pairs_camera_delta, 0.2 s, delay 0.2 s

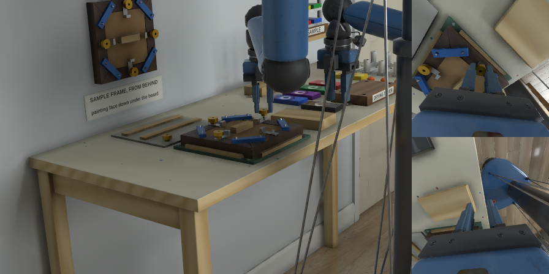R 340 -104 1765, 6 96 28, 77 14 -63, 32. L 148 -76 1756, 6 96 28, 99 -2 -12, 23. Base. Camera 500, -6 -96 -28

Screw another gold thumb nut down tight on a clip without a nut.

R: position x=+0 y=+0 z=+0 | L: position x=+1 y=+9 z=+2 grip=-23 | base forward=+0 left=+0 turn_left=+0.0
